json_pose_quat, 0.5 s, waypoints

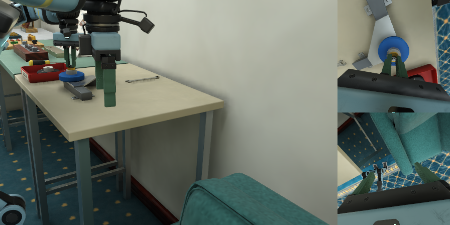R 393 -391 186, 0 0 -100, 0 -100 0, 110. L 359 301 99, -1 0 -100, -94 35 1, 13. Base. Camera 304 -1033 380, 31 88 -35, 95 -32 3
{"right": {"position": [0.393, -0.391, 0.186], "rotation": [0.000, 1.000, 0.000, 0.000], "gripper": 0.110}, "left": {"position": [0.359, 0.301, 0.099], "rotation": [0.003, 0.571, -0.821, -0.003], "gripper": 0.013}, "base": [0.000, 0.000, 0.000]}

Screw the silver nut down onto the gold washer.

{"right": {"rotation": [0.001, 1.000, 0.000, 0.000]}, "left": {"position": [0.360, 0.301, 0.099], "rotation": [0.003, 0.431, -0.902, -0.002], "gripper": 0.000}, "base": [0.000, 0.000, -0.001]}
